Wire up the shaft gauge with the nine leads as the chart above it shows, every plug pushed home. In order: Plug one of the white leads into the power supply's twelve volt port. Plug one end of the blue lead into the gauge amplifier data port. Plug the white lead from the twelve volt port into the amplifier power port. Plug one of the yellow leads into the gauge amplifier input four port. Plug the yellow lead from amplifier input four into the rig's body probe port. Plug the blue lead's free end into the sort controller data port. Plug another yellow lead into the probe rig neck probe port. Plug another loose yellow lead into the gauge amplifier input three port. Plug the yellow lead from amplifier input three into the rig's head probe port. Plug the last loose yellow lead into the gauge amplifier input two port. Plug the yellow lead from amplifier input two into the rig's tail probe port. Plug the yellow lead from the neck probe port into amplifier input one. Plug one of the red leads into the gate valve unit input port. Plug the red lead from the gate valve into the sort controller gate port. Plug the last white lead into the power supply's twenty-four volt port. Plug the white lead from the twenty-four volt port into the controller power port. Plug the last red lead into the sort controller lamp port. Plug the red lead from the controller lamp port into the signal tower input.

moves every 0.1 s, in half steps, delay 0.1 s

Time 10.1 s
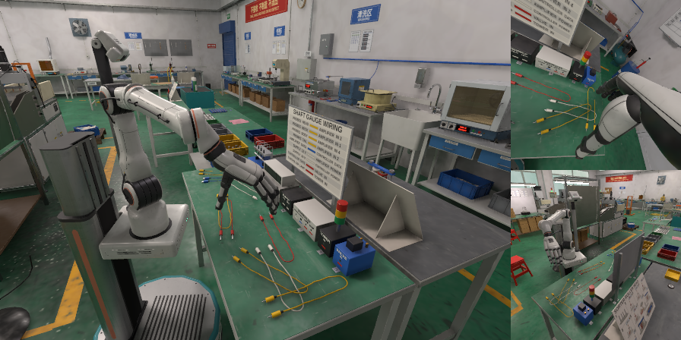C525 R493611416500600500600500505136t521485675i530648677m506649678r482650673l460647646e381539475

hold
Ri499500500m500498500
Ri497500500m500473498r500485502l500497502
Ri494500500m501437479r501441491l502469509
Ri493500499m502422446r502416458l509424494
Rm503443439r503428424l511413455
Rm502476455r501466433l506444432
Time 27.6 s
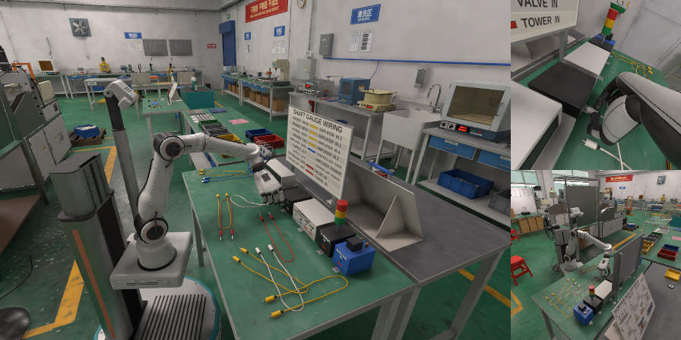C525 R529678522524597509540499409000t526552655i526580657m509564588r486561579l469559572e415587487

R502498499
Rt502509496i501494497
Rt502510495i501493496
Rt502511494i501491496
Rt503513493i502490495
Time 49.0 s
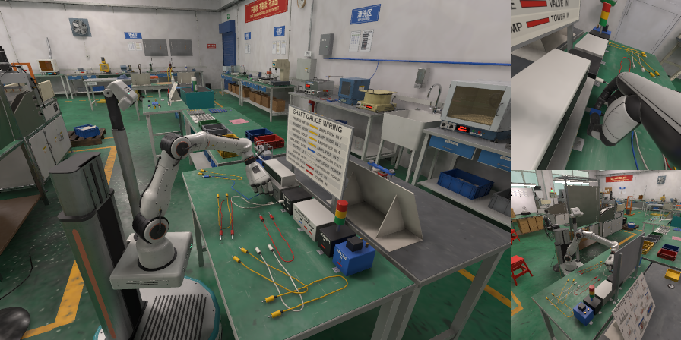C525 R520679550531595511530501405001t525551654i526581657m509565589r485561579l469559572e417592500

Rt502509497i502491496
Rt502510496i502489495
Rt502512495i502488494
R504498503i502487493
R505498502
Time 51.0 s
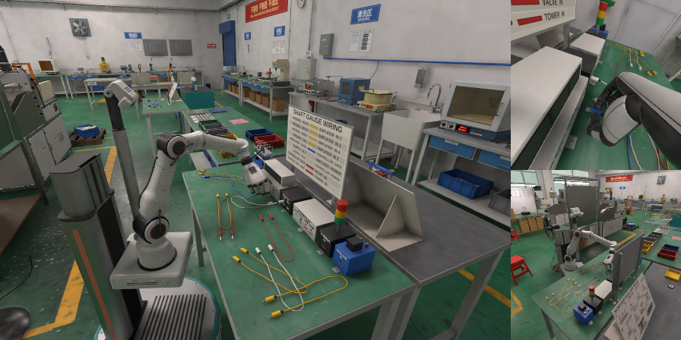C525 R515679548531595511530501405001t525551654i526581657m509565589r485561579l469559572e415590498

R512494510
R512496505t501507497i501493496
R509498500t501506498i501494497
R504498500t501505498
R503498501
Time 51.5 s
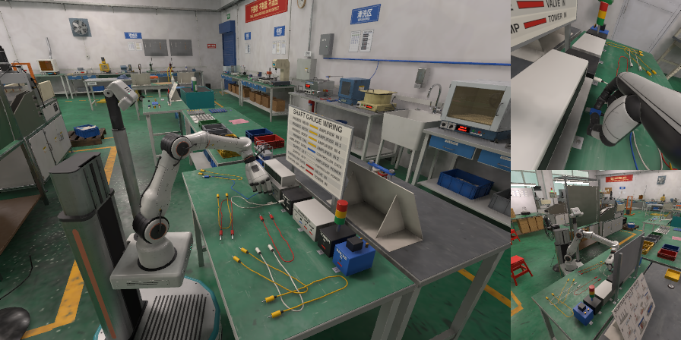C525 R518678550530595510528501404001t525551654i526581656m509565589r485561579l469559572e417592500

R504498503
R504498500
R504498500
R504498500t501507498i501493497
Rt502508497i502491496
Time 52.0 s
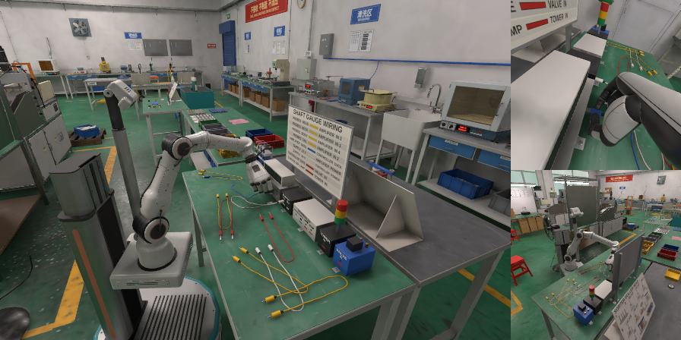C525 R519678551530595510528501404001t525551654i526581656m509565589r485561579l469559572e418593501

Rt502509496i502490495
Rt502508497i502491496
Rt502509496i502490495
Rt502511495i502489494
Rt502513494i502487493
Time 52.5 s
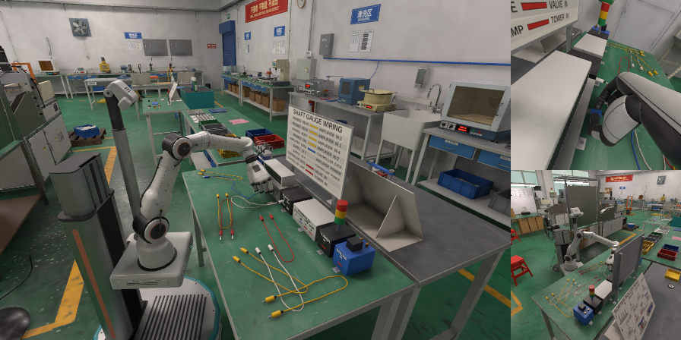C525 R520678551530595510528501404000t525551654i526581656m509565589r485561579l469559572e418593501

R502498499
R503498501
R503498501
hold
hold
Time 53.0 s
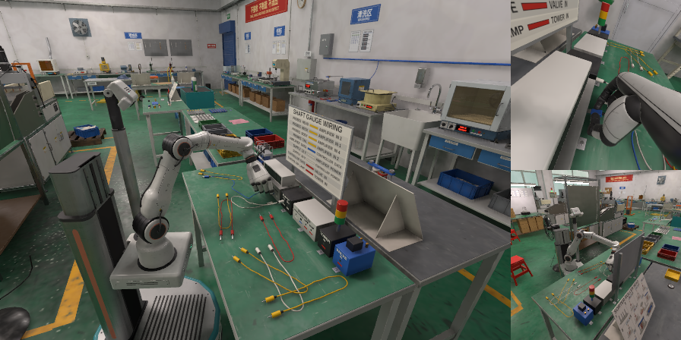C525 R520678551530595510528501404000t524551654i526581656m509565589r485561579l469559572e418593501

R493498495
R482498491
R473500487t502511495i502489494
R473498487t502507498i501493497m500500499
Rt502505498i501494497
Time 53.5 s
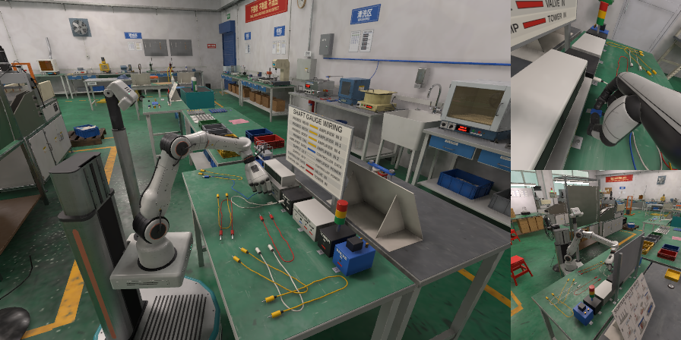C525 R516678549531595510528501404000t525551654i526581656m509565589r485561579l469559572e415591498

R496498496
hold
hold
R506498504501504502500m500500501
R514500506502506504500t500506498
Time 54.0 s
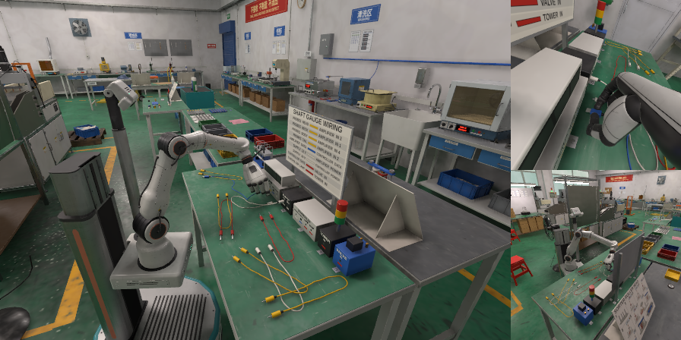C525 R515678549531595510528501404001t526550654i526581656m509565588r485561579l469559572e415590498

R516502505501504502500
R513500503t500507497i501493497
R505498502t501506497i501494497
R503498501t501506498
R503498501
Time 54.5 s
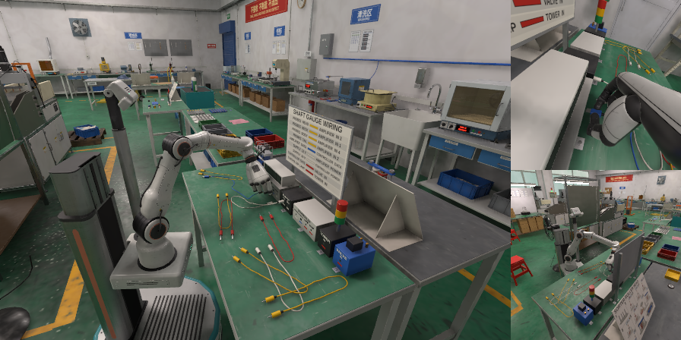C525 R519679550530595510525502403001t525551654i526581656m509565589r485561579l469559572e418593501

R504496500
R505496502
R505498502
Rt501506497
Rt501508497i501492497
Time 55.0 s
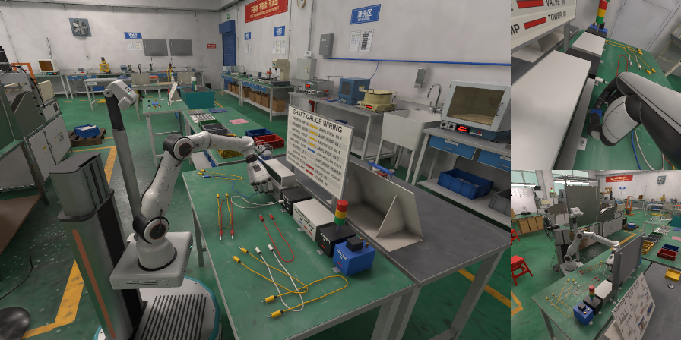C525 R520678551530595510525502403001t525551654i526581656m509565589r485561579l469559572e419593502

Rt502509496i502491495
Rt502510496i502490495
Rt502511495i502488494
Rt502513494i502487493
hold
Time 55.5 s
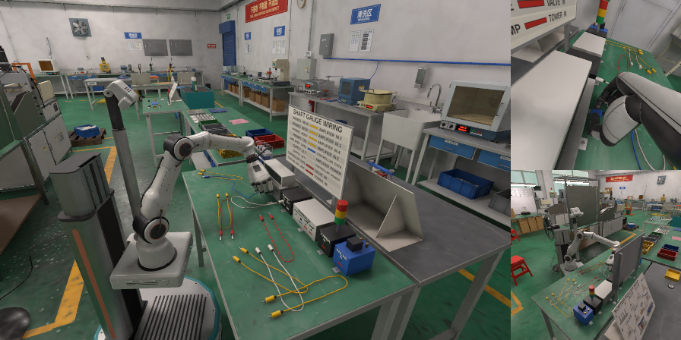C525 R520679551530595510525502403000t524551654i526581656m509565589r485561579l469559572e419593502

hold
R502498499
R504498500
hold
hold
hold
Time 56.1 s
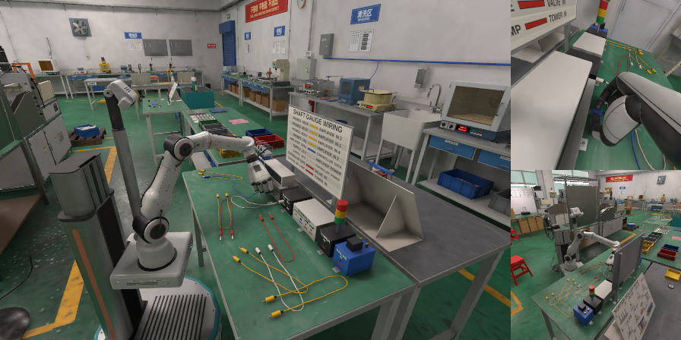C525 R521678551530595510525502403000t524551654i526581656m509565589r485561579l469559572e420594502

R503500501499490498500
R504500500496482497500
R504500500494480496500
R504500500494482496500
R505500502496488497500
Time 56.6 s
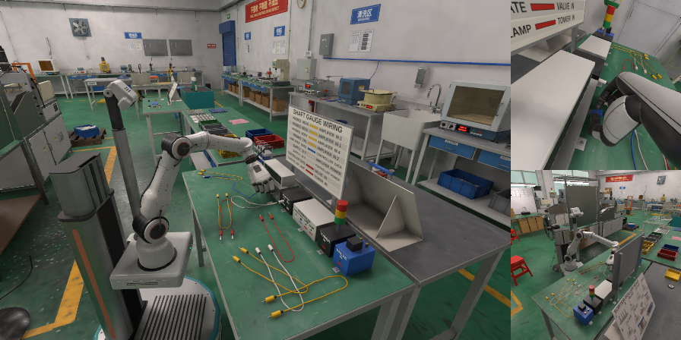C525 R521678551530595510537499407000t524551654i526581656m509565589r485561579l469559572e417592500

R505500502
R503498501
R502496499500500500500t501509496i502490495m500500499
Rt501510496i502489495
R503498501t502512495i503488494
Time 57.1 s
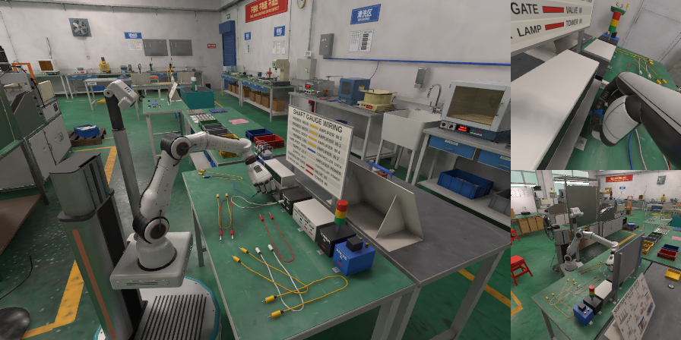C525 R522679551530595510540497408000t524551654i526581656m509565589r485561579l469559572e417592500

R503498501t502513494i502487493
R505498502i502486493m500500501
R508498503
R508498503
R508500503
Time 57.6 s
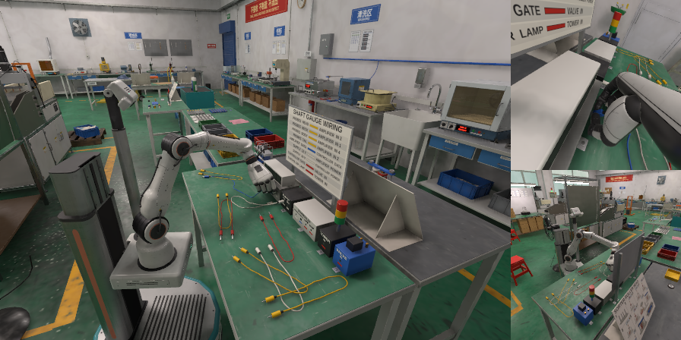C525 R523678552530595510540497408000t523551654i526581657m509565589r485561579l469559572e418592500

R508500503
R505500502
hold
hold
hold
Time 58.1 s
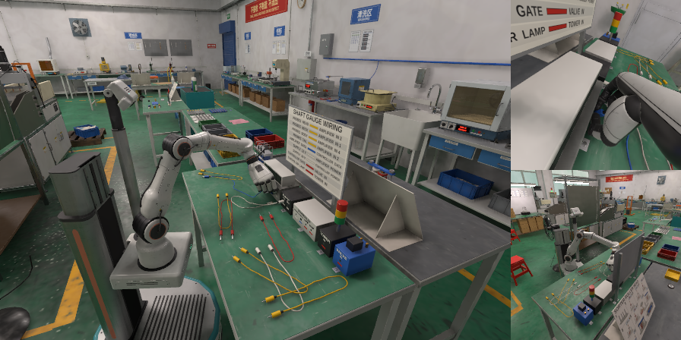C525 R523678552530595510540497408000t523551654i526581657m509565589r485561579l469559572e418593501

hold
hold
hold
hold
hold
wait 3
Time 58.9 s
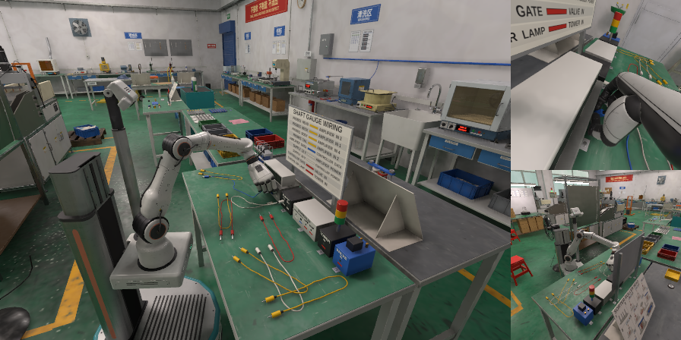C525 R523678552530595510540497408000t523551654i526581657m509565589r485561579l469559572e418593501

hold
hold
hold
hold
hold
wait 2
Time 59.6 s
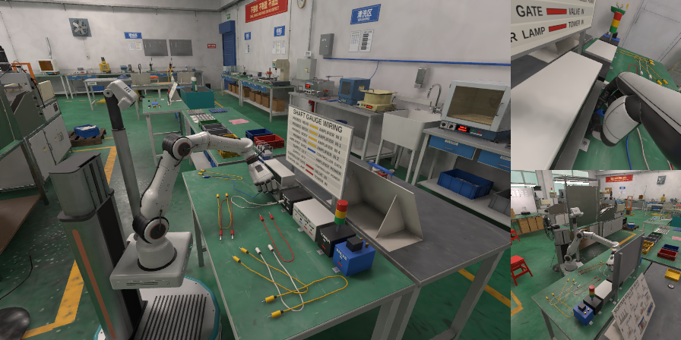C525 R523678552530595510540497408000t523551654i526581657m509565589r485561579l469559572e418593501

hold
hold
hold
hold
R486498494
R467496488
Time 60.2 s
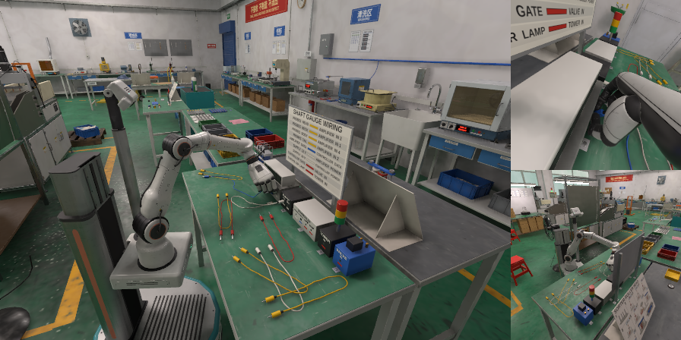C525 R523678552530595510540497408000t523551654i526581657m509565589r485561579l469559572e418592500

R450482489501504502500
R444472495500506504500
R443500497500508504500
R445538492501508506500
R453550488501508506500
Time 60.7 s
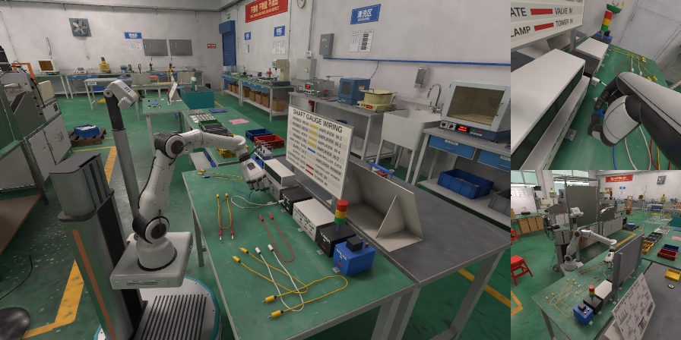C525 R510678551529595510536498407000t523551654i526581657m509565589r485561579l469559572e411589497

R462538486
R471526488501504502500
R479520488499502503500
R487514493
hold
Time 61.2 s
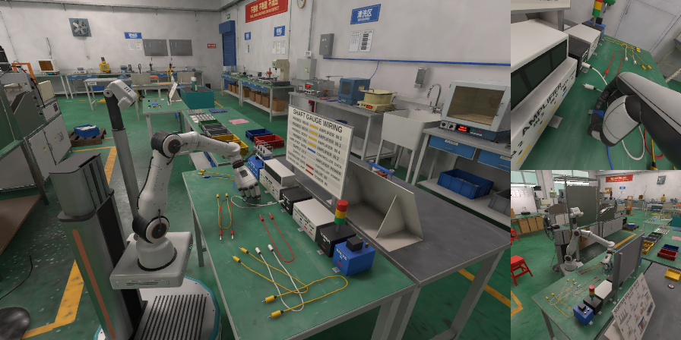C525 R502685548528596509533499405000t524551654i526581657m509565589r485561579l469559572e410588496

hold
hold
hold
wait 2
R499498498500500500500
hold
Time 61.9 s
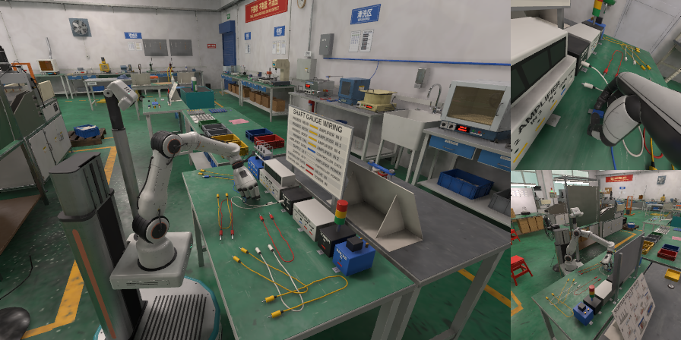C525 R502686548527596509533499406000t524551654i526581657m509565589r485561579l469559572e409588496

hold
hold
Rt501508497i502491496
Rt500501499i500498499
Rt500499500i500501500
Rt500498500i500502500
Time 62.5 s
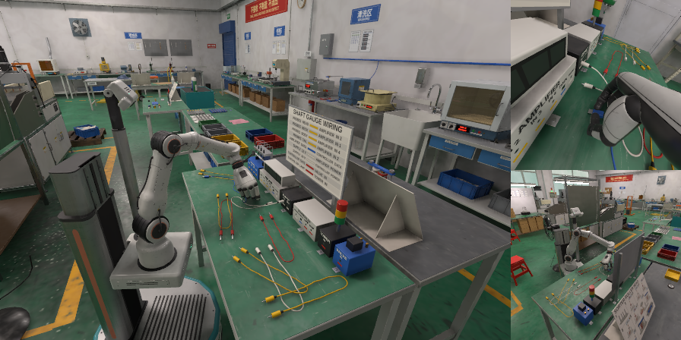C525 R501686548527596509533499406002t524550654i526581657m509565589r485561579l469559572e409588496

Rt500498500i500502500
Rt500498500i500503500
Rt500494500i499507499m500499505r500498503l501498503
Rt500495500i499506500m500498510r500498505l501498504
Rt500497500i499503500m500497511r501496507l501497508
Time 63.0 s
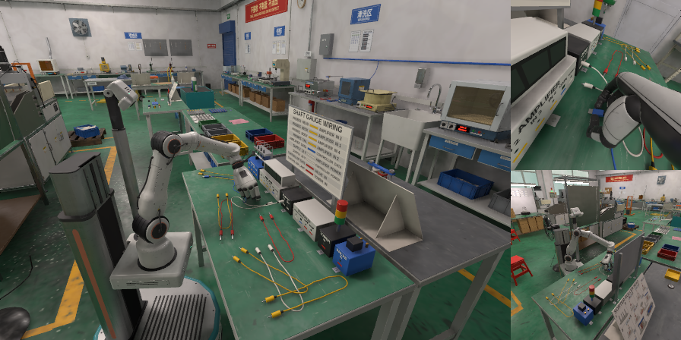C525 R501686548527596509533499406010t524544654i525588656m509563594r485559582l469558574e410588496

Rt500501500m500499510r500498509l500500506
R499492498m500499505r500500507l501499504
R498472496m500500503r500500508l501500502
R496448496m500500502r500500506l501500502
R490424494501496502500m500501502r500500504l500500502
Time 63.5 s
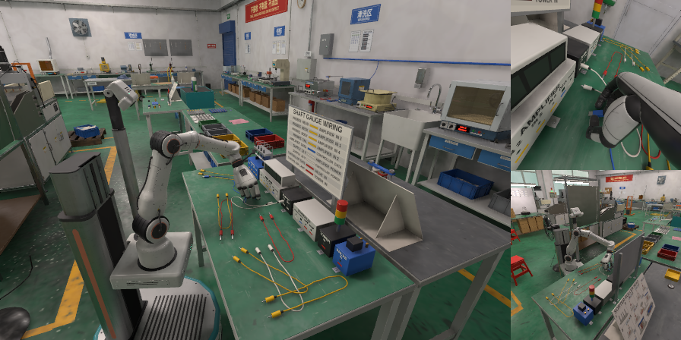C525 R501682548527596509533499406009t524545654i525589657m509561603r486557593l470556581e409588495

R482420491501494502500r500500501l500500502
R473440487500494500500r500500499l500500502
R468472485499494498500l501500502
R474502488l501499501
R485516492l501499501
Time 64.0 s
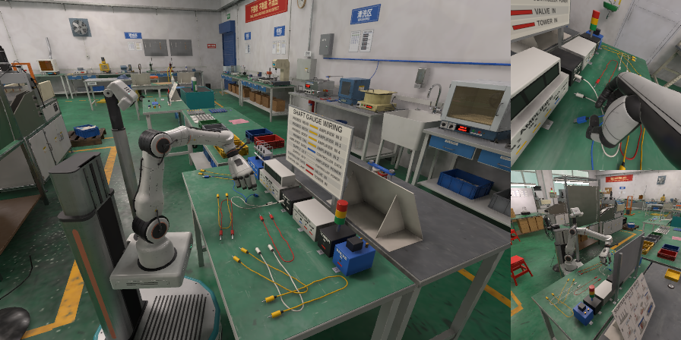C525 R495668545527596511538500407009t524545654i525589657m509562605r486557594l470556584e401584486

hold
hold
R499498498
hold
hold
R501494497500488500500
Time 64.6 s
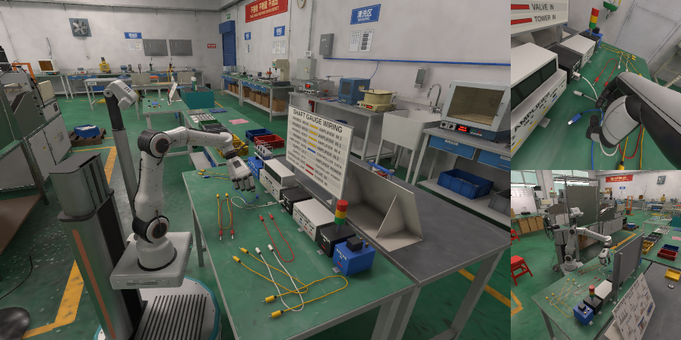C525 R494670545527596510538499407009t524545654i525589657m509562605r486557594l470555584e401584486

R504490496500476500500
R507486492501468502500
R510484493501460502500
R512484492502456499500
R514486493502456499500
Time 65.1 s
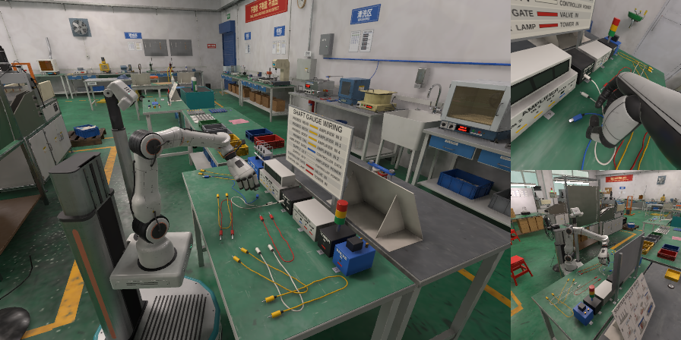C525 R496667544521596518566500424009t524545654i525589657m509562605r486557594l470555584e395582476

R516490492502458499500
R518494491502456499500
R518500491502456499500
R516504492501456497500
R514508493502456499500
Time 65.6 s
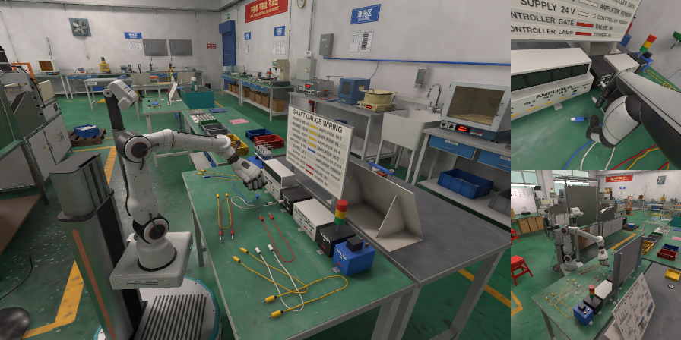C525 R500667543511596525590501457009t524545654i525589657m509562605r486557594l470555584e388581467

R513510494502456499500
R511510495502462499500
R509508496502470499500
R506506495502478499500
R504504496501484497500
